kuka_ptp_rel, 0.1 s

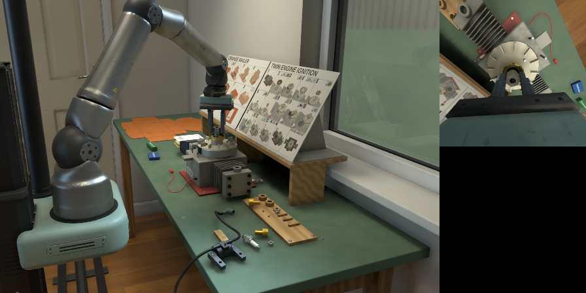R joints -29 30 5 91 -3 59 -22, 504 292 192, 0 0 -100, -83 56 0, 29. Torso joints 487. Base. Camera 42 -991 539, 33 90 -29, 94 -35 0

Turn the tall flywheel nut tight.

PTP_REL {A1 -1.66, A2 -0.23, A3 -2.38, A4 0.34, A5 1.53, A6 -0.31, A7 10.64}
GRIP(0.4)
